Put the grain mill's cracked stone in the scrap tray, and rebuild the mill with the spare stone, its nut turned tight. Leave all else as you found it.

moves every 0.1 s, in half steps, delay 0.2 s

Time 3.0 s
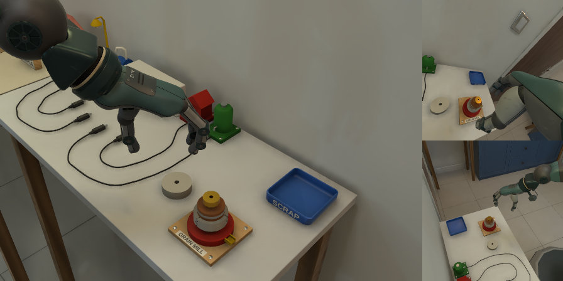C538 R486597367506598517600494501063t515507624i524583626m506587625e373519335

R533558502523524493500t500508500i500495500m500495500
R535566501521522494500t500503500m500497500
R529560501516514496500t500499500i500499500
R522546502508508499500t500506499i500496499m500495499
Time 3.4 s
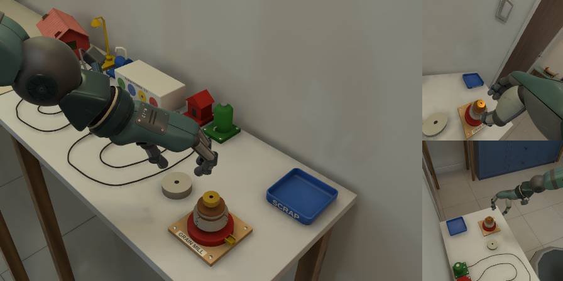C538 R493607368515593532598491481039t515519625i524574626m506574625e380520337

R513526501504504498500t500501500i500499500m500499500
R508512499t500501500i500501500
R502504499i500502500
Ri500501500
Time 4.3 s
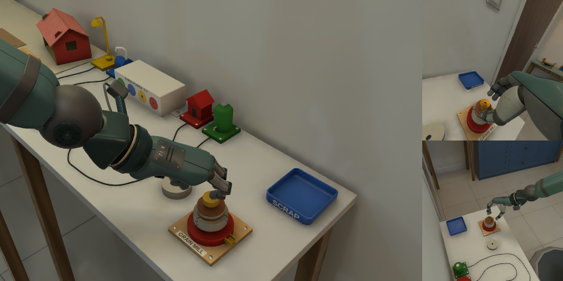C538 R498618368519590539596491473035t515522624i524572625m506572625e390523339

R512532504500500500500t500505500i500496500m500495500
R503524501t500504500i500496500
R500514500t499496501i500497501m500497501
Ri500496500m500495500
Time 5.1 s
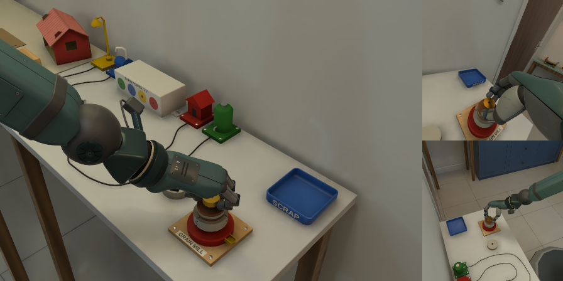C538 R503625370519591538596491474026t515524625i524565626m506565626e398526340

R502498504474472504500t506542478i496478491m499479489
R502498506475472502500i497478491
R500498506476472499500t503539482i498479492m497481491
R502498504476472499500t502534485i498482493m500484492
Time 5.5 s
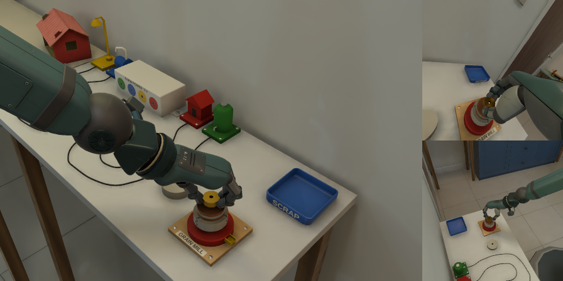C538 R503626370509597522600492495019t517530624i522564625m506563624e399526341

R502498504475472497500t500529488i498485495m502487494
R500498504476470495500t498525491i499487496m502489496
R500498504476470495500t496522492i499489496m502491496
R498500505476472495500t494519494i499490497m501492497
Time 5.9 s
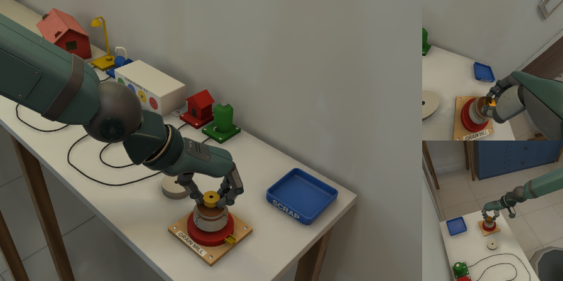C538 R503626370508599507598491515017t519531624i523564625m504562624e399527342

R499500507477472492500t493517495i499490497m501493497
R497500508478470489500t493517494i498489497
R496502506478470487500t493519494m500492496
R496502506478472487500m500491496
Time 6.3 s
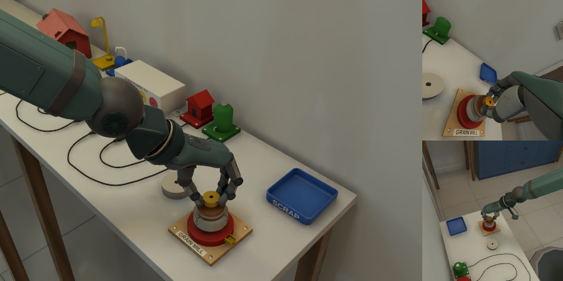C538 R503625370512599492592492537019t520530624i524565625m506563625e399527342

R496502506478472487500t496521493i498489497m500489495
R497502503479472485500t499522492m500488494
R496502502481476484500t501522492
R498500501487486490500
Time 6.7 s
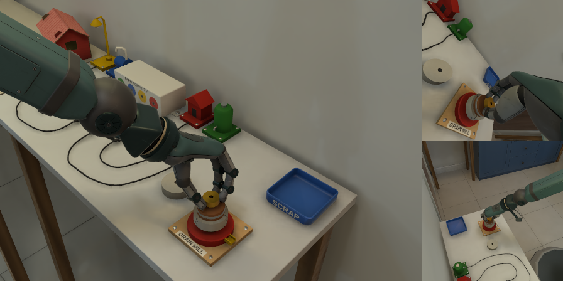C538 R502626371526594478580492560019t512529624i524563625m506564626e398526343

hold
Rt502521493i499491497
hold
Rt502516495i499494498m500491496
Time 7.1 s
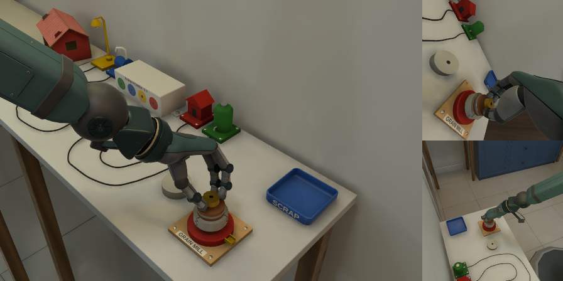C538 R502626371534590474573491567019t512529624i524563625m506564626e397526343

R499502498t501506499i499498500m500497499
Rt500499500i499502500m500501500
R494500507500500504500t500497500i500504501m500503500
R489498515500500511500t500495499i500505500m500505499
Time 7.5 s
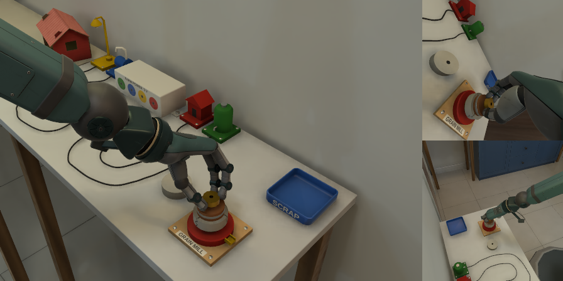C538 R502626371534590475573491567021t512528624i524563625m507565626e397526343

R478496526500500517500t502496500i500507501m500505499
R477496533504502520500i500504500
R511496521507510517500m500501500
R546498501509518511500t501500500
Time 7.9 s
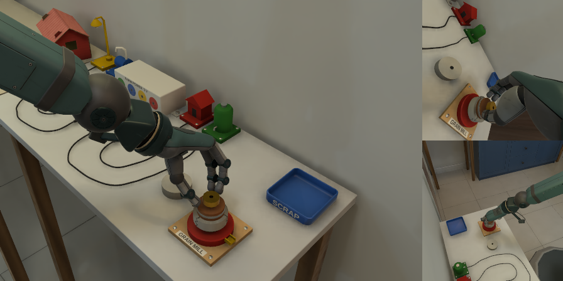C538 R499625375526593475574498567032t513523624i524569625m507571625e397526344

R559500470510526509500
R548500444512530508500t501501500
R524498432511530506500
R499500438510526504500t493511499
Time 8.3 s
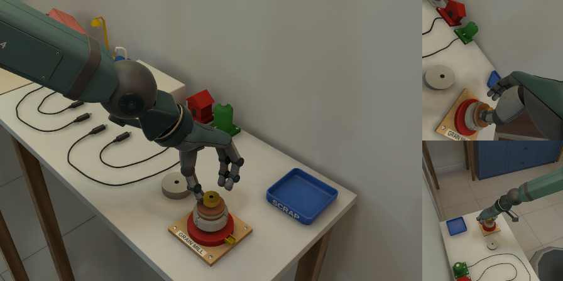C538 R505625374514597478582501558037t521518625i524570625m507571625e403529345

R463498467510520504500
R446498500512514504500t500501500
R453500534510508504500
R465502562511502506500
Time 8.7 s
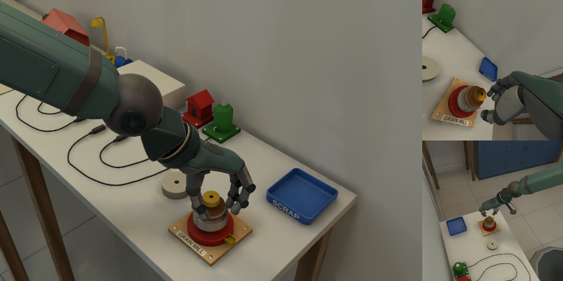C538 R504625363506599485591500541031t514524624i524570625m507571625e401528341

R486502573511502506500i501488499
R510502563511506506500i500488499m501491498
R538502525510512504500i500497500m500491498
R551502488510520504500i500501500m500498499
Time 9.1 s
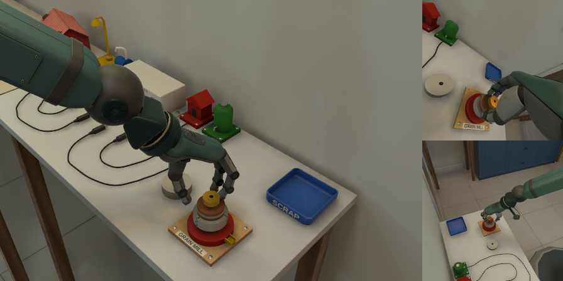C538 R498625373503600493593500536036t515524624i524572625m506577627e398526343

R542500455507520501500
R523498435502516499500m500501500
R500498431499512498500
R481500441499508498500t490511499
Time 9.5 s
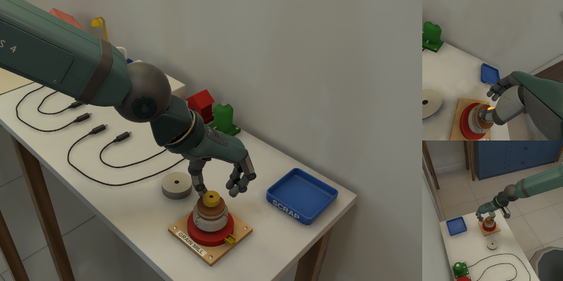C538 R507625373499600500597501524035t522520625i524569625m506570625e405530344

R459500480
R450500516500494500500t499501500
R461502546498488501500t501499500
R476502568500484500500
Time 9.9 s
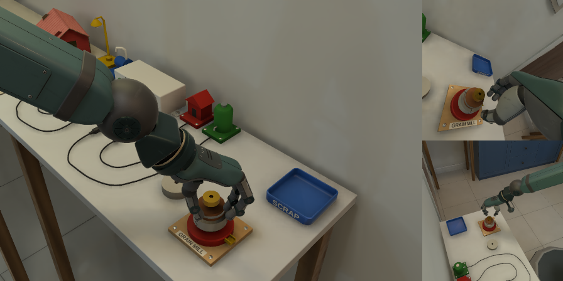C538 R503625363500600500598500518031t514524624i524570625m506570625e400527340

R494502576499486503500i501488499
R514502566499490503500i500487499m501493499
R535502529i500497500m501491499
R547502488500504500500i500501500m500498500
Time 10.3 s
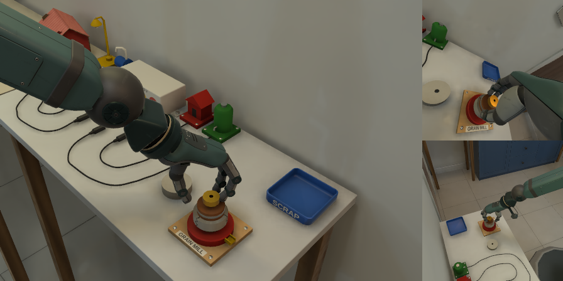C538 R499625375500600500596500527034t515523624i524570625m506574626e400528344

R540500454502512499500
R522498433502514499500
R500498431500512500500t493504499
R481500443499508498500t490511499
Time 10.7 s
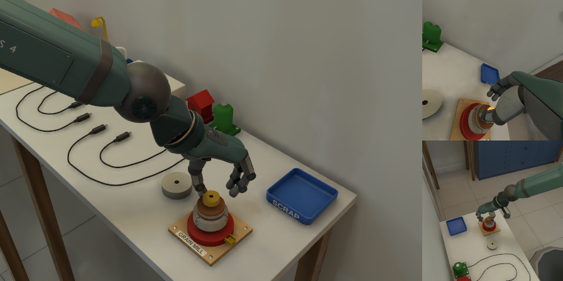C538 R507625372499600500597500523038t524517625i524570625m506570625e405530343

R459500480499502498500
R450498516500494500500t500501500
R461500546498488501500
R476502568499486503500
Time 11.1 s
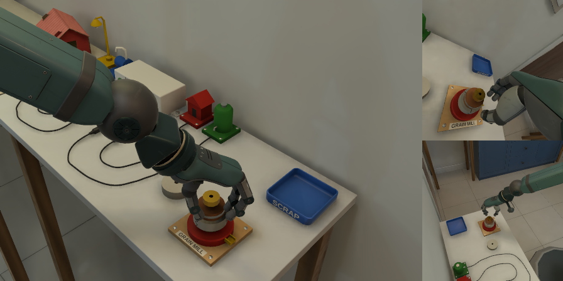C538 R503625363500600500598500518031t514524624i524570625m506570625e400527340

R494502576499486503500i501488499
R514504566501488502500i500487498
R535502529500496500500i500497500m501491498
R549502487500506500500i500501500m500498499
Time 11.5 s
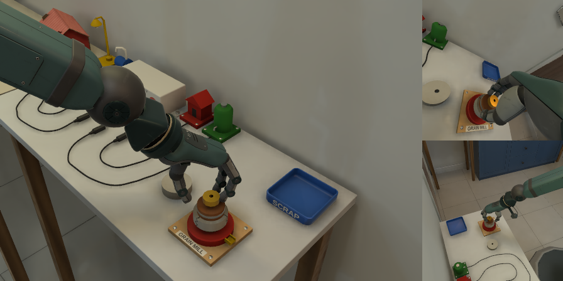C538 R499625373500600500597500526036t515524624i524572625m506577627e399527343

R540500454500512500500
R521498433500514500500m500501500
R500498431499512498500t492504499
R483500442499508498500t490511499
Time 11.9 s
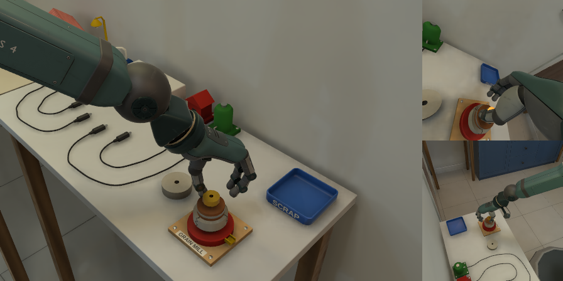C538 R507625373499600500597501524035t522520625i524570625m506570625e405530344

R459500480500502500500t497506499
R450498516500496500500t500501500
R461500546500488500500
R476502568498484501500
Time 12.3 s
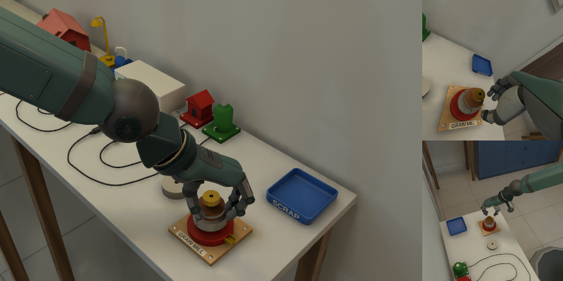C538 R503625363500600500598500518031t514524624i524570625m506570625e401527340

R494502576499486503500i501488499
R513504564501490502500i500488499
R537502528500498500500i500497500m501491498
R549502487500504500500i500501500m500498500
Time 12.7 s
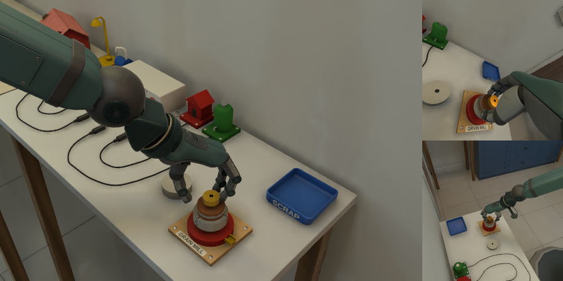C538 R499625373500600500597500526036t515524624i524572625m506577626e399527343

R540500454500510500500
R521498433500514500500
R500500431500512500500
R481500443499508498500t490511499
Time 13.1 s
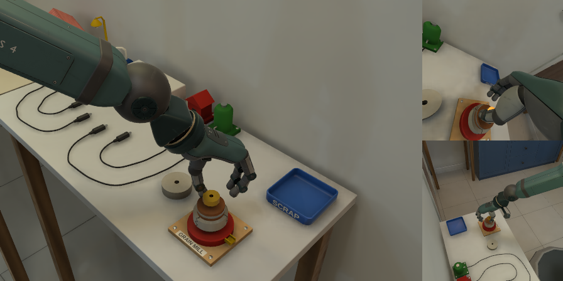C538 R507625373499600500597501524035t522519625i524570625m506570625e405530344

R459500480499502498500
R450498516500496500500t500501500
R461500546500488500500
R477502570500484500500
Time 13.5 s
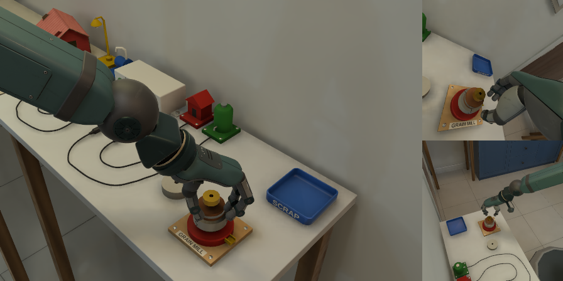C538 R501625363500600500598500519031t514524624i524570625m506570625e399526340

R494502576499486503500i501488499
R514502566499490503500i501488499
R537500528500498500500i500497500m501491498
R549502487500506500500i500501500m500498499
